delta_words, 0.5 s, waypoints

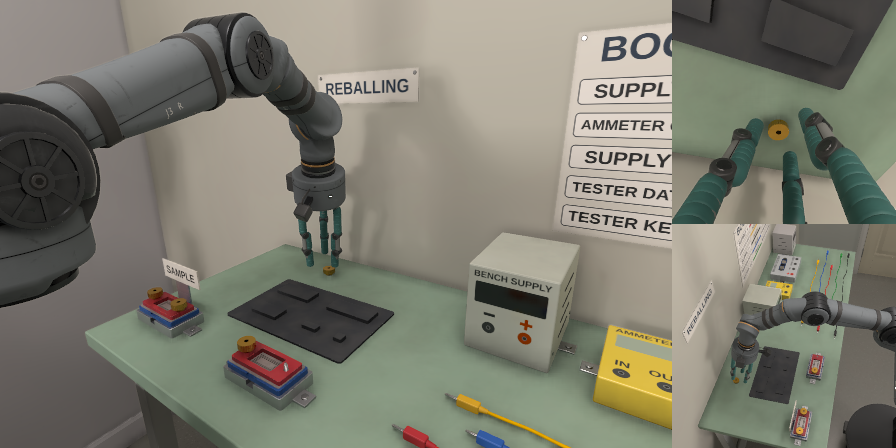R -41 330 794, -1 97 25, -91 9 -41, 44. Base. Camera 384, -1 31 95, 100 4 0

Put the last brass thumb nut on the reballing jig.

R right 9 down 10 away 26 tipaway 2 ccw 8 tipright 2 B500500500
